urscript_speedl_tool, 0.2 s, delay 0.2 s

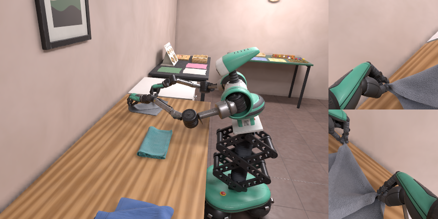R -70 683 1891, -29 96 5, -94 -29 20, 0, tips 15 36 126, 25 48 125, 4 50 125, -10 43 56, -22 42 51. L -229 671 1682, -52 80 31, 67 61 -42, 0, tips 15 -36 125, 25 -50 125, 2 -47 125, -10 -43 56, -22 -42 51. Base. Camera 1540, 1 39 92, 100 -3 0

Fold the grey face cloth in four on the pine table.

speedl(in_tool([-0.001, 0.003, 0.003, 0.00, 0.00, 0.00]), a=5) # right
rq_move(255) # right
set_thumb([0.000, 0.000, 0.000]) # right
set_index([0.000, 0.000, 0.000]) # right
set_middle([0.000, 0.000, 0.000]) # right
set_ring([0.000, 0.000, 0.000]) # right
set_little([0.000, 0.000, 0.000]) # right
speedl(in_tool([0.000, 0.002, 0.002, 0.00, 0.00, 0.00]), a=5) # left
rq_move(255) # left
set_thumb([0.000, 0.000, 0.000]) # left
set_index([0.000, 0.000, 0.000]) # left
set_middle([0.000, 0.000, 0.000]) # left
set_ring([0.000, 0.000, 0.000]) # left
set_little([0.000, 0.000, 0.000]) # left
set_base([0.000, 0.000, 0.00])
